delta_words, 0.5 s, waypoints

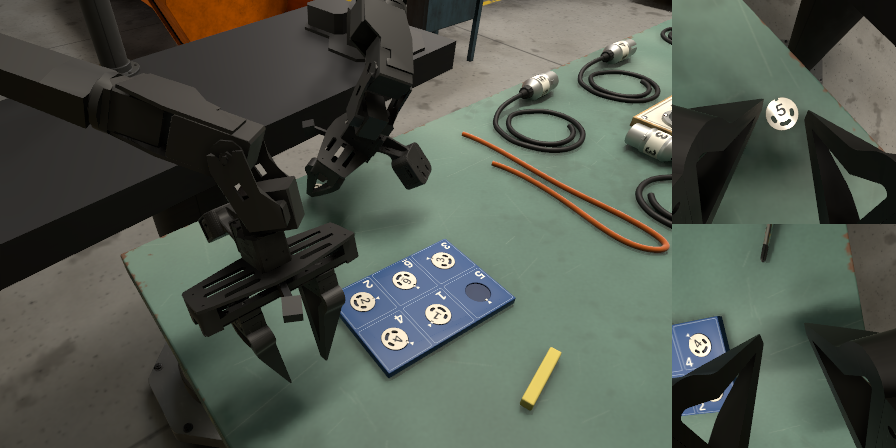R -39 391 262, 20 94 -28, -81 0 -58, 38. L -31 431 585, -44 88 18, 38 0 93, 38. Camera 444, -1 66 75, 100 2 0

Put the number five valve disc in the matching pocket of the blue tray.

R tipaway 0 close 1 L left 1 down 1 near 2 tipaway 0 close 12
